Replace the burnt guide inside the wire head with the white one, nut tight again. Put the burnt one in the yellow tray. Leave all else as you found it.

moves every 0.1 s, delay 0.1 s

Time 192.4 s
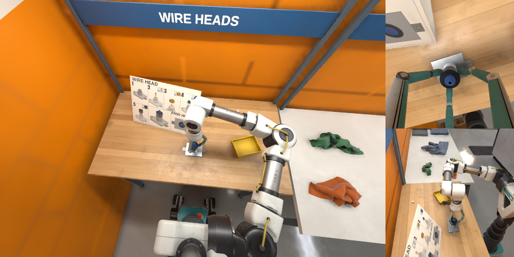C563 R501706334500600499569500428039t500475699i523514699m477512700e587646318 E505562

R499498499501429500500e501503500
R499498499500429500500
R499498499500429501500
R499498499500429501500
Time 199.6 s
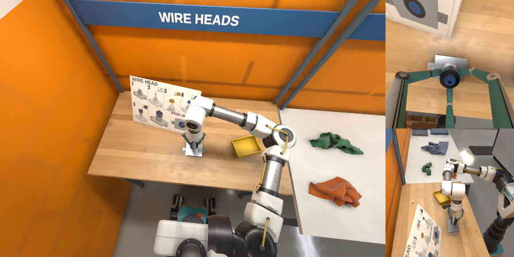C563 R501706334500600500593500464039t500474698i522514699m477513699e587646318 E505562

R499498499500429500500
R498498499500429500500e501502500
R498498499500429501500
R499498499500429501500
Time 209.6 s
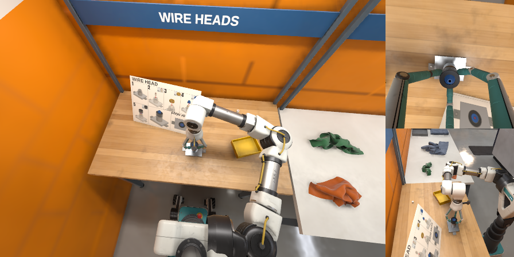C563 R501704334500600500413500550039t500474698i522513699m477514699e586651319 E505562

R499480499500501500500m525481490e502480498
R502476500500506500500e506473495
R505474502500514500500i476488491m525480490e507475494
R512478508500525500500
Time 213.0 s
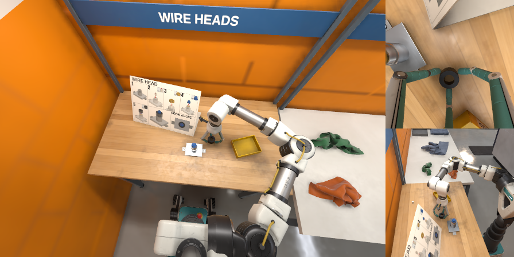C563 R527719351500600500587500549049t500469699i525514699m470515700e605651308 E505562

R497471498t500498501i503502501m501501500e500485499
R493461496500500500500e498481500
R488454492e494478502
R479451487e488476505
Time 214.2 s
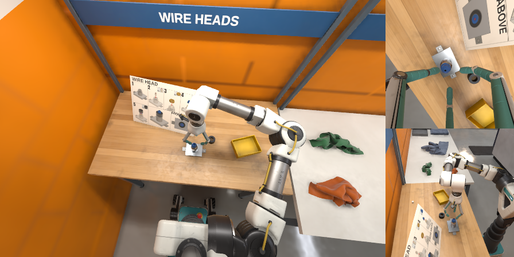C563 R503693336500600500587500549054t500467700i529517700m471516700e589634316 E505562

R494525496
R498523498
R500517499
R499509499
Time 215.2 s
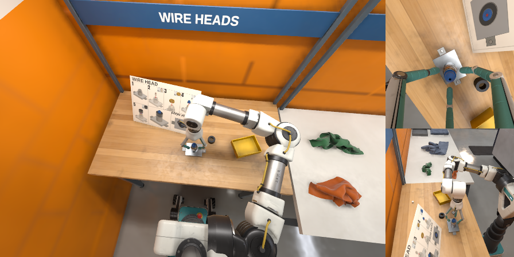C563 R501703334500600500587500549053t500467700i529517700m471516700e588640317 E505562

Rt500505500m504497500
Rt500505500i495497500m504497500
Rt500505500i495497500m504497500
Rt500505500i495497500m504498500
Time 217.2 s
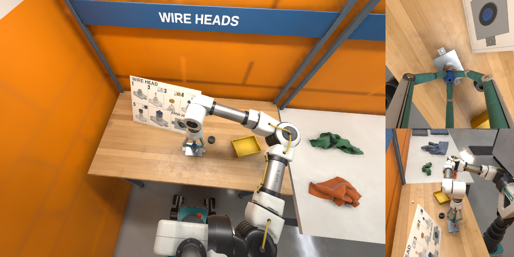C563 R501703334500600500587500549019t500485699i513508699m485508699e588640317 E505562

R502485499
R508484497
R519487495
R531491493e530497484
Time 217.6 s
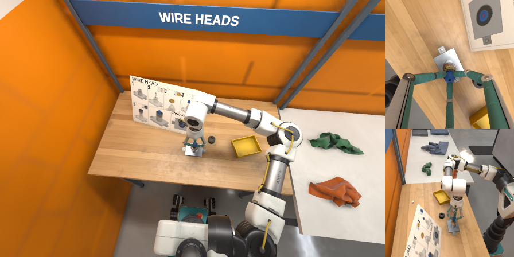C563 R503698334500600500587500549019t500485699i513508699m485508699e588638317 E505562

R542500491e541504478
R549509490e547510473
R551521489e549518470
R548530489e546521469
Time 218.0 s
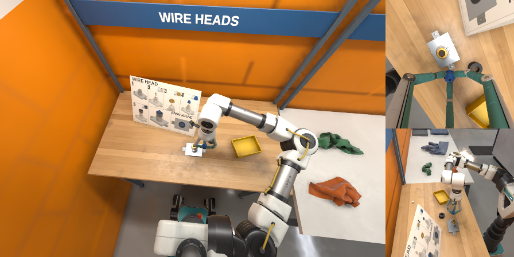C563 R518699331500600500587500549019t500485699i513508699m485508699e601639310 E505562

R537538491e536521474
R525540494
R513537497
R505531498
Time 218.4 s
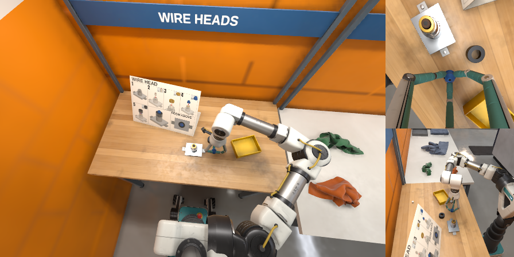C563 R530712329500600500587500549019t500485699i513508699m485508699e613645301 E505562

R500523498i488490495m513494495
R499516499
R498509499
hold
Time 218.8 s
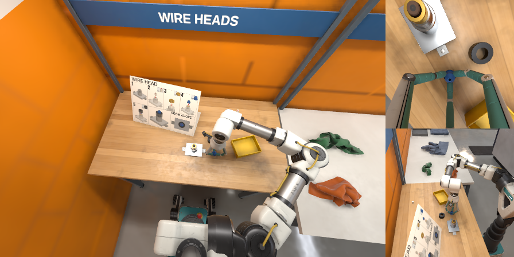C563 R531720329500600500587500549019t500485699i514507700m486509699e615650300 E505562

hold
Rt500511496i485491494m513492495
Rt500512496i483490493m514491494
Rt500510497i487492495m511493496
R499499499t500503499i496497499m504498499
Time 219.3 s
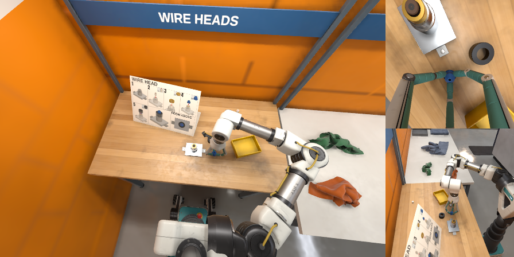C563 R531721329500600500587500549018t500485699i513507699m486509699e615651300 E505562

R499498499t500499500i501500500m500501500
Rt500499500i501500500m499501500
Rt500498500i502501500m499501500
Rt500498500i502501500m498501500
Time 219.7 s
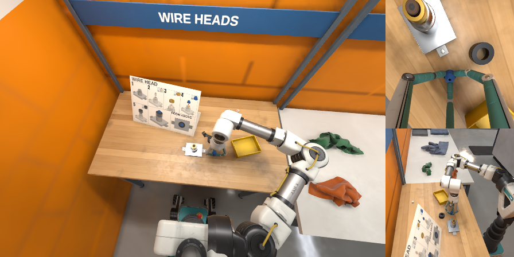C563 R531721329500600500587500549022t500483699i515508700m485510699e615651300 E505562

R499497499t500495500i506503500m495502500
R499493499t500491500i508505500m492504500
R499487499m494503500
R498477500
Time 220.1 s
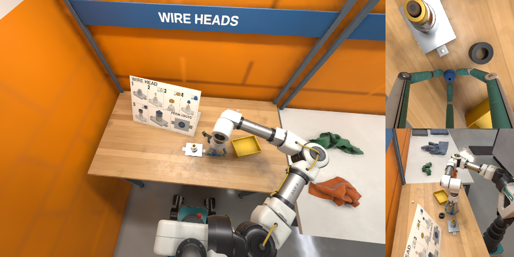C563 R531720329500600500587500549038t500475699i522512700m478513699e615650300 E505562

R495468500
R487459501
R478455503
R464456506e471476521
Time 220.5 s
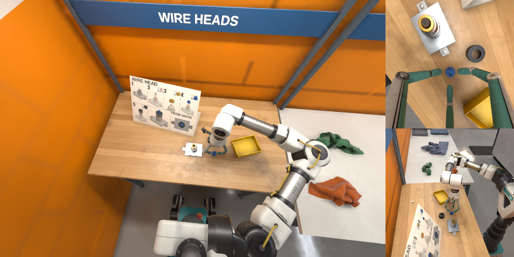C563 R529709329500600500587500549042t500473699i524514700m477514699e613646301 E505562

R453462508e461475526
R446474509
R445486509
R452499508
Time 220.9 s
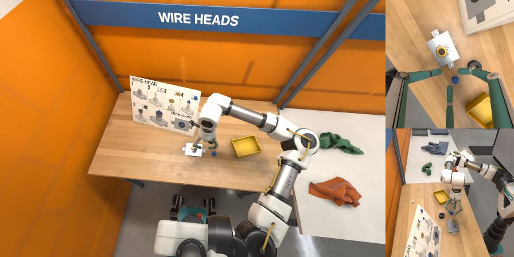C563 R513696332500600500587500549042t500473699i524514700m477514699e600637310 E505562

R462510506
R476519503
R488524501
R496522500
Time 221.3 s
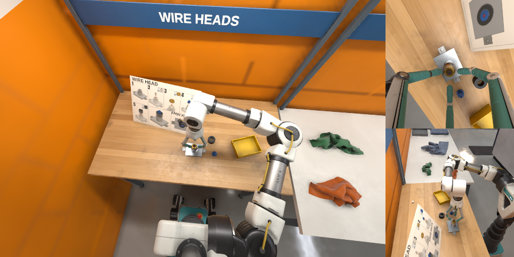C563 R502700334501600500587500549042t500473699i524514700m477514699e588637316 E505562

R499517499
R499510499
hold
R499500499
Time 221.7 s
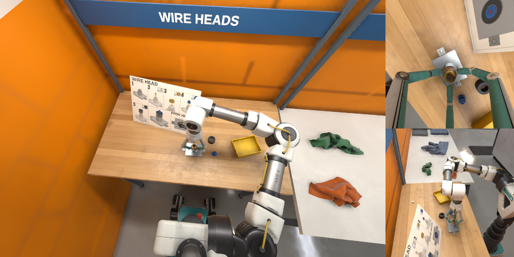C563 R501706334500600500587500549042t500473699i524514700m477514699e588641317 E505562

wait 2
Rt500504500i495497499m504497500
hold
Rt500504500i495498500m504498500
Rt500504500i496498500m504498500
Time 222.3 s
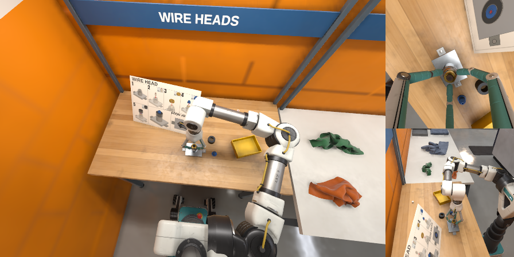C563 R501706334500600500587500549034t500476699i520512699m480512699e588641317 E505562

Rt500504500m504498500
Rt500504500i496498500m504498500
Rt500504500i496498500m504498500
Rt500501499i498499499m502498499
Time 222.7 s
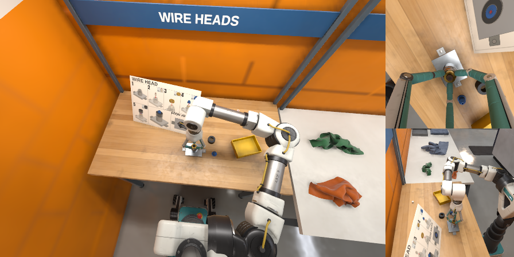C563 R501706334500600500587500549026t500480699i517510699m483510699e588641317 E505562

Rt500506498i492495497m509494497
Rt500511496i485491494m515491494
Rt500513496i484490494m517491493
hold
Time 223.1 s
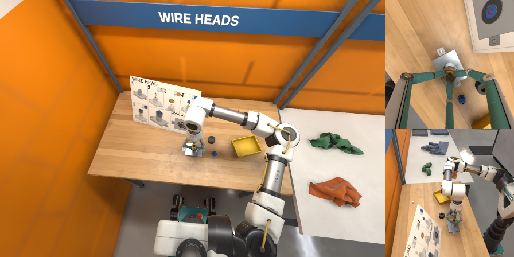C563 R501706334500600500587500549023t500482699i515509699m484508699e588641317 E505562

hold
R499495499i484491494m516491494
R499490499
R500483498
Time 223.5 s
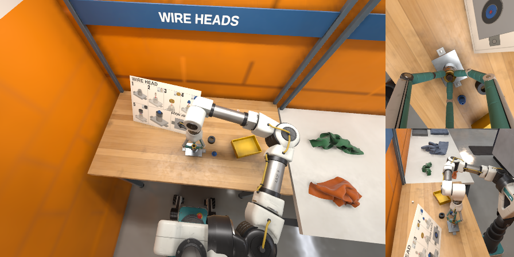C563 R501706334500600500587500549022t500482698i515509699m485509699e588641317 E505562

R502479496
R509479489
R517484480
R526493470
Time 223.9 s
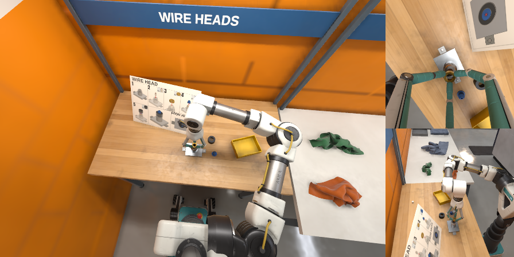C563 R502700333500600500587500549022t500482698i515509699m485509699e589638316 E505562

R533503462
R537517458e544509475
R537528459
R530537466
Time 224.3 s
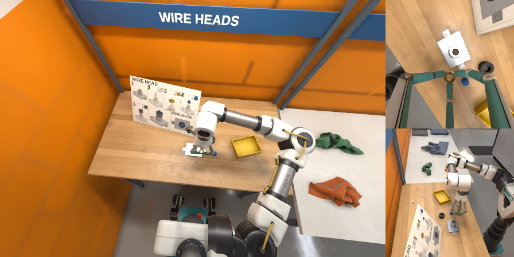C563 R513700322500600501587500549022t500482698i515509699m485509699e601639310 E505562

R521541474
R511540485
R505535492
R500525497
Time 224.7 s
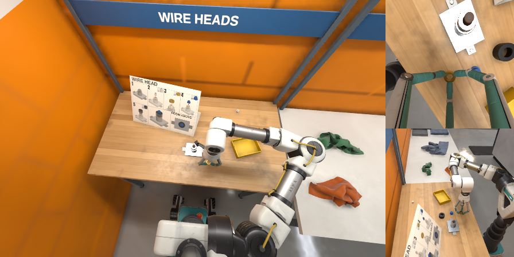C563 R522714312500600500587500549022t500482698i515509699m485509699e610646304 E505562

R499517499
R498509499
hold
hold
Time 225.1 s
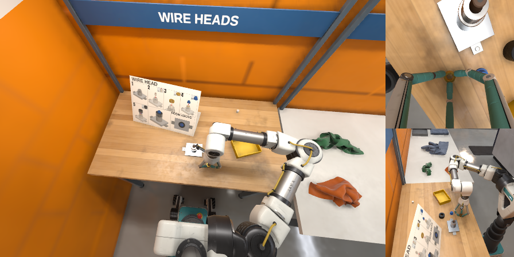C563 R522722311500600500587500549022t500482698i515509699m485509699e610650304 E505562

hold
Rt500509498i488493496m512494496
R499498500t500503499i496497499m504498499
Rt500499500i501500500m499500500
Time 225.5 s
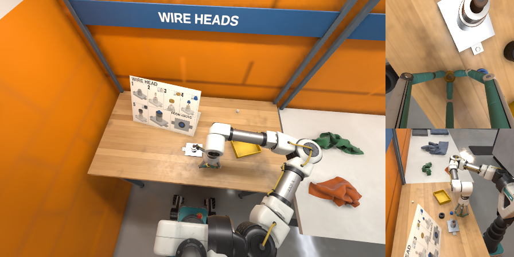C563 R522722311500600500587500549023t500482699i515509699m485509699e610650304 E505562

Rt500499500i501501500m499500500
Rt500498500i501501500m499501500
R499498499t500498500i502501500m499501500
R499493499t500497500i502501500m498501500
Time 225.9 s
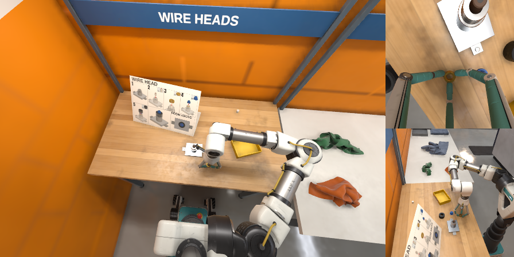C563 R522722312500600500587500549027t500479699i517510699m483510699e610650304 E505562

R499487499t500498500i503502500m497502500
R498477500t500498500m497502500
R497468501i502501500
R492459507t500499501e495478502
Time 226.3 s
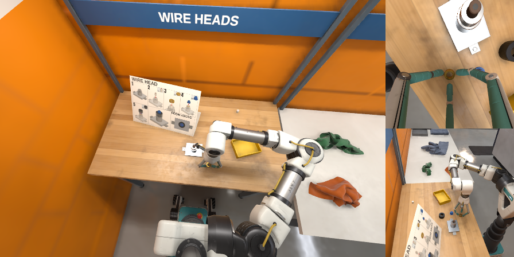C563 R522717312500600500587500549034t500477699i520512699m480512699e610649304 E505562

R485453514e487475507
R476454523e476475514
R467459531e468478519
R462471537
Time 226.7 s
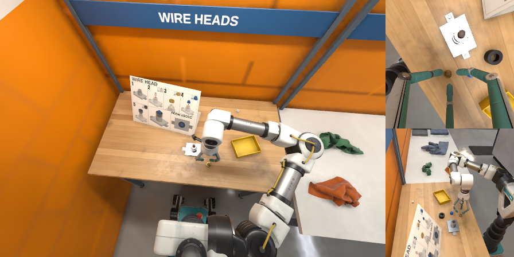C563 R517702318500600500587500549036t500476700i521512699m479512699e605640307 E505562

R461483540
R465498535
R472509528m499500500
R482518517
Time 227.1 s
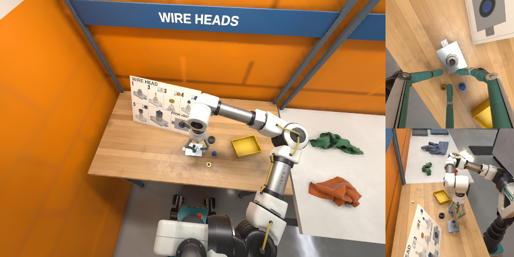C563 R504697331500600499587500549036t500476700i521512699m479512699e592636315 E505562

R490523509
R496521503
R498517500
R499510498
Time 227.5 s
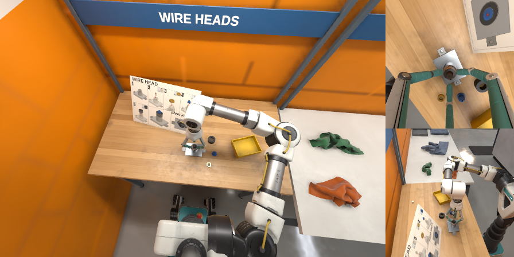C563 R501704334500600500587500549036t500476700i521512699m478512699e587640317 E505562

hold
hold
hold
Rt500503500i498499500m502499500
Rt500506500i496498500m504498500
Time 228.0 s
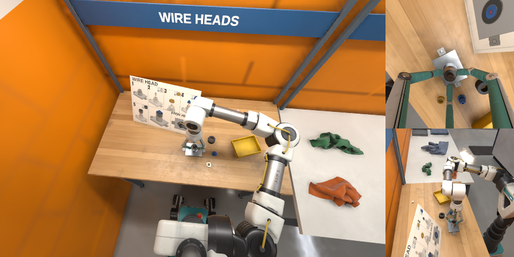C563 R501706334500600500587500549036t500476700i521512699m478512699e588641317 E505562

Ri496498500m504498500
Rt500506500i496498500m504498500
Rt500505500i496498500m504498500
Rt500505500i496498500m504498500
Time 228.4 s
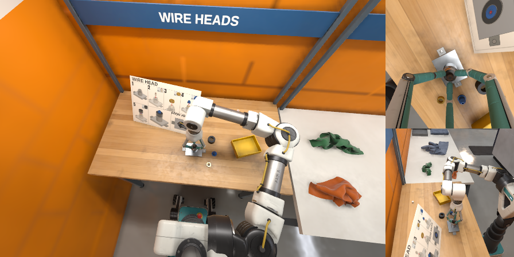C563 R501706334500600500587500549023t500484700i516510699m483509699e588641317 E505562

Rt500505500i496497500m504498500
Rt500505500i496497500m504498500
Rt500501500i496497500m504498500
Ri501500500m504498500
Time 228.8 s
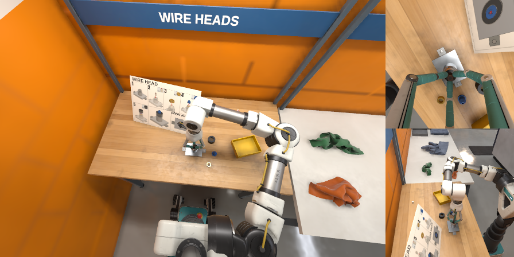C563 R501706334500600500587500549014t500489700i512507700m488507699e588641317 E505562

Rt500505498i496497498m504498498
Rt500511496i489494495m509494496
Rt500512496i486493495m511493495
hold
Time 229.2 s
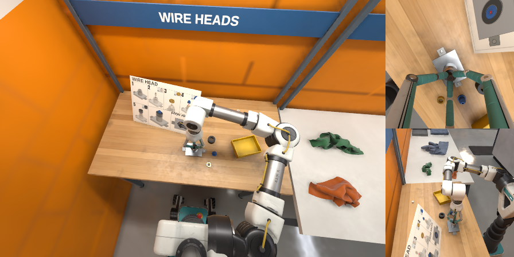C563 R501706334500600500587500549011t500490699i512507699m489506699e588641317 E505562

hold
R499494500
R500489500
R501483499
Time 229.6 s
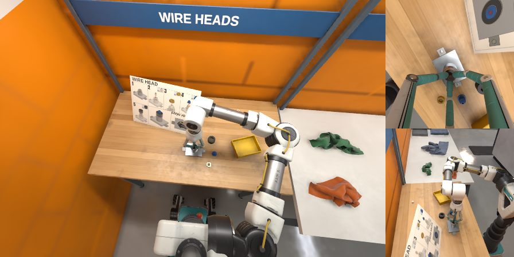C563 R501705334500600500587500549011t500490699i511507699m489506699e588641317 E505562

R504479499501499499500
R513477499503498499500
R524476500506497498500i488491495m512493495
R540478500508495497500
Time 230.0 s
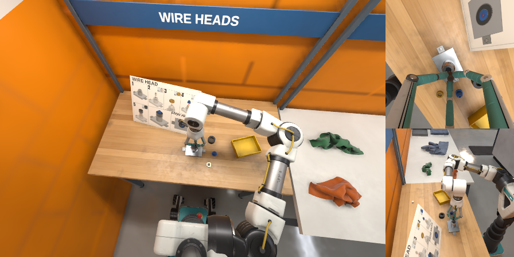C563 R504699334501600502587499550011t500490699i511507699m489506699e589638316 E505562

R552481501510494496500e543488472
R560487501512493495500e550491465
R563491501513492495500
R564495501512492495500
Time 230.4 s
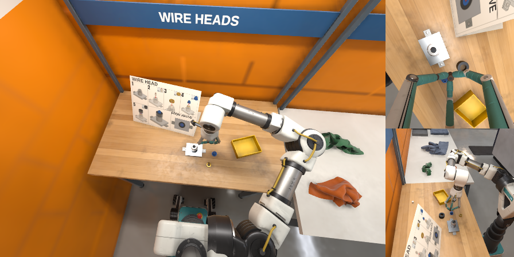C563 R523693336504599515582488555011t500490699i511507699m489506699e603633307 E505562

R565498502511493495500
R566501503508495496500
R566503503
R565506503502499498500e541515446
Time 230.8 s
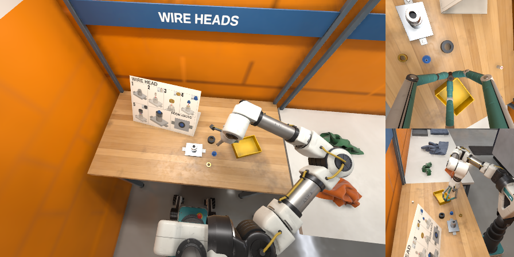C563 R546692338507596528577477560011t500490699i511507699m489506699e621636292 E505562

R564509504e536515446
R560512504
R554515503
R543518502
